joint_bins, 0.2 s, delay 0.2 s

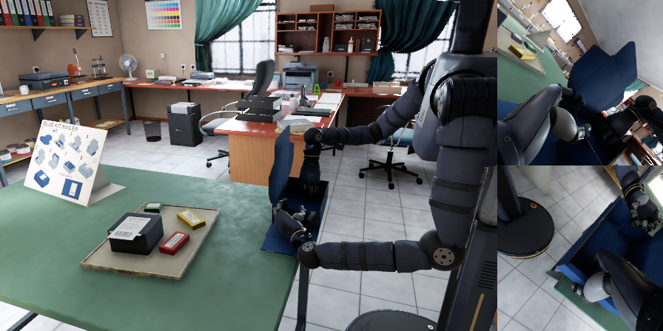R joints 30 30 -48 98 56 -86 -53, 437 -136 841, 6 -32 -94, -14 93 -33, 7, tips 16 35 123, 23 58 123, 6 56 121, -10 43 56, -22 42 51. L joints -3 13 -4 80 119 -56 -28, 464 98 898, -2 -100 1, -99 2 -16, 37, tips 16 -21 123, 24 -74 125, 6 -73 125, -10 -40 66, -21 -39 59. Torso joints 780. Base. Camera 258 1043 1425, 33 -87 -37, -94 -35 -1

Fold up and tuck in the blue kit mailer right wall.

127 132 135 133 138 128 127 68 127 121 128 128 134 129 128 133 129 128 127 130 128 127 129 129 127 128 127 128 128 127 67 131 117 126 128 132 127 128 132 127 128 128 126 128 128 126 128 128 128 128
